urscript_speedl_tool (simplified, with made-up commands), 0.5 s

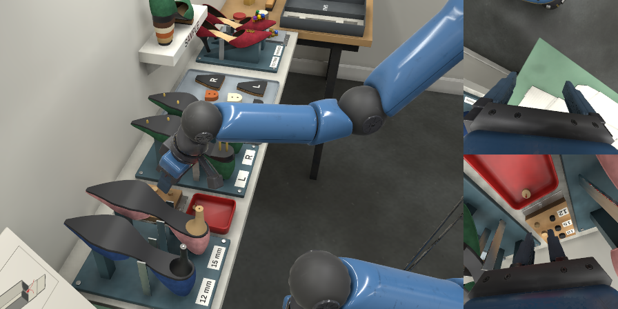R -126 702 704, -35 91 23, -53 0 -85, 29. L 115 708 314, 0 100 0, 15 0 -99, 94. Camera 761, 1 66 75, 100 -1 0

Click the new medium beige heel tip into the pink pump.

right: speedl(in_tool([-0.061, 0.010, 0.063, 0.08, 0.00, 0.17]), a=5)
right: rq_move(177)
left: speedl(in_tool([0.000, 0.000, 0.000, 0.00, 0.00, 0.00]), a=5)
left: rq_move(0)
